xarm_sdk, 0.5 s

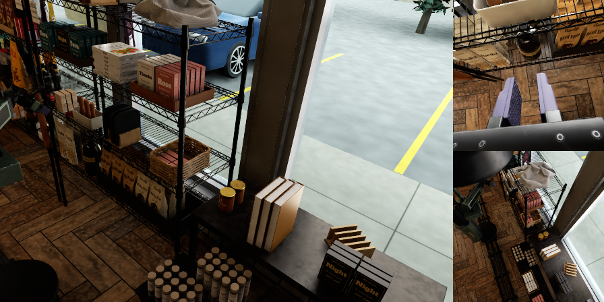R 463 309 160, 70 0 -71, 0 -100 0, 23. Base. Camera -253 -1451 1007, 70 50 -51, 63 -77 10
arm.set_servo_cartesian([463.4, 309.3, 160.4, 179.9, -44.7, 0.4])
arm.set_gripper_position(211)
base.move(0.0, 0.0, 0.0)

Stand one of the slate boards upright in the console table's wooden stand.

arm.set_servo_cartesian([463.3, 309.3, 160.4, 179.8, -44.8, 0.4])
base.move(-0.1, -48.7, 0.0)
